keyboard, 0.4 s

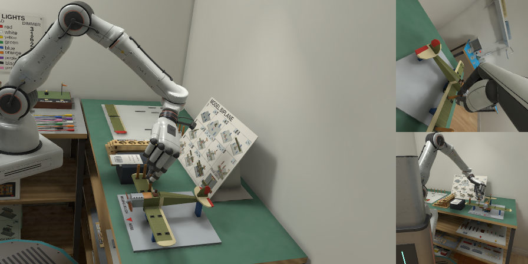R -50 670 1194, -39 89 -24, 33 -10 -94, 0, tips 21 56 176, 23 76 179, 9 64 89, -14 61 79, -31 59 72. Base. Camera 793, 6 38 92, 99 -16 0

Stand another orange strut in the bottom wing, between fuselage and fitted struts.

> f3
